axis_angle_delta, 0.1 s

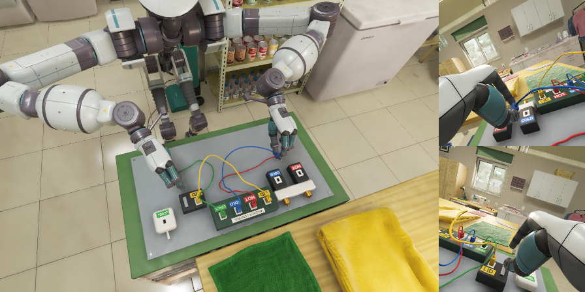R 763 -165 139, 48 30 -82, 87 -4 50, 13, tips 22 35 153, 24 82 155, 9 54 92. L 778 203 128, 49 -14 -86, -87 -9 -49, 4, tips 22 -40 153, 24 -74 155, 9 -55 79. Base. Camera 1080 -190 840, -48 24 -85, 37 93 5

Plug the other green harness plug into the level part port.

right position: -2.7 -0.5 -0.3; rotation: -0.85 -0.31 -0.42 12.0; gripper: 1.3; thumb: -0.1 -0.1 0.0; index: 0.0 -0.1 0.0; middle: 0.0 0.0 0.1
left position: 3.3 -0.2 -0.4; rotation: -0.70 0.44 -0.56 13.4; gripper: 0.0; thumb: 0.1 -1.1 -0.3; index: 0.2 1.1 -0.3; middle: 0.0 0.0 0.0
base: 0.0 0.0 0.0
